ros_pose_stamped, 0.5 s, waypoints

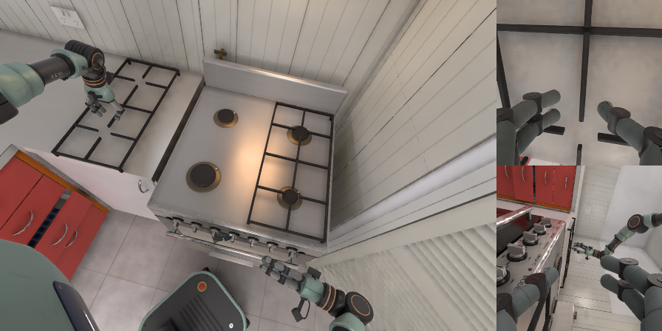R 355 -15 81, -32 95 -2, -23 -5 97, 46, tips 0 -32 146, 12 31 146, -12 31 146. L 287 733 62, -13 10 -99, 54 -83 -15, 40, tips 0 29 146, 12 -28 146, -12 -28 146. Camera 238 7 725, 38 31 -87, 73 -68 7
right_pose: {position: {x: 0.3545, y: -0.0153, z: 0.0811}, orientation: {x: 0.200, y: -0.687, z: -0.698, w: 0.033}}
right_gripper: {position: 0.0458}
right_thumb: {thumb_x: 0.0000, thumb_y: -0.0320, thumb_z: 0.1456}
right_index: {index_x: 0.0115, index_y: 0.0309, index_z: 0.1463}
right_middle: {middle_x: -0.0115, middle_y: 0.0309, middle_z: 0.1463}
left_pose: {position: {x: 0.2874, y: 0.7334, z: 0.0623}, orientation: {x: -0.954, y: -0.287, z: 0.048, w: 0.066}}
left_gripper: {position: 0.0399}
left_thumb: {thumb_x: 0.0000, thumb_y: 0.0287, thumb_z: 0.1455}
left_index: {index_x: 0.0115, index_y: -0.0283, index_z: 0.1461}
left_middle: {middle_x: -0.0115, middle_y: -0.0283, middle_z: 0.1461}

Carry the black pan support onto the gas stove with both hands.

right_pose: {position: {x: 0.3549, y: -0.0153, z: 0.0810}, orientation: {x: 0.200, y: -0.687, z: -0.698, w: 0.033}}
right_thumb: {thumb_x: 0.0000, thumb_y: -0.0317, thumb_z: 0.1452}
right_index: {index_x: 0.0115, index_y: 0.0310, index_z: 0.1463}
right_middle: {middle_x: -0.0115, middle_y: 0.0310, middle_z: 0.1463}
left_pose: {position: {x: 0.2843, y: 0.7300, z: 0.0243}, orientation: {x: -0.953, y: -0.291, z: 0.053, w: 0.067}}
left_gripper: {position: 0.0257}
left_thumb: {thumb_x: 0.0000, thumb_y: 0.0199, thumb_z: 0.1455}
left_index: {index_x: 0.0115, index_y: -0.0215, index_z: 0.1471}
left_middle: {middle_x: -0.0115, middle_y: -0.0215, middle_z: 0.1471}
